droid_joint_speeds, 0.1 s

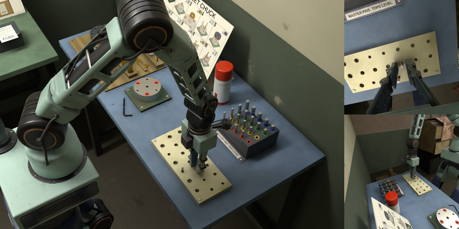R joints 31 38 18 125 -30 21 12, 404 -97 31, 1 1 -100, 0 -100 -1, 22. Torso joints 399. Base. Camera -52 -704 1080, 35 58 -74, 85 -52 -1

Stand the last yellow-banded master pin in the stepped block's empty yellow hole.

[0.00, 0.00, 0.00, 0.00, 0.00, 0.00, 0.00, 1.00, 0.000, 0.000, 0.000, 0.00]
